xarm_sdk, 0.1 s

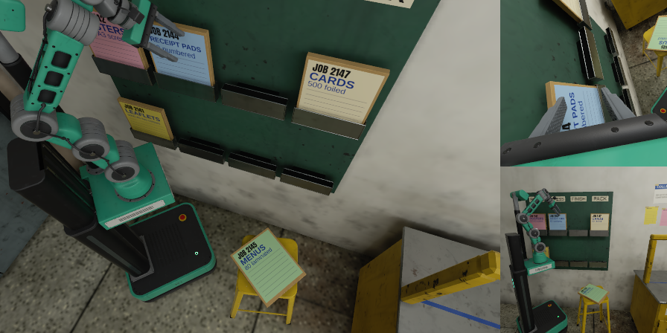R 361 50 1523, 65 1 -76, -59 -62 -51, 66. Camera 221 -720 2061, 24 47 -85, 90 -44 1
arm.set_servo_cartesian([360.6, 49.9, 1523.0, -145.8, -23.7, -58.6])
arm.set_gripper_position(507)

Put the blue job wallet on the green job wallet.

arm.set_servo_cartesian([363.9, 103.0, 1532.5, -143.6, -18.2, -58.2])
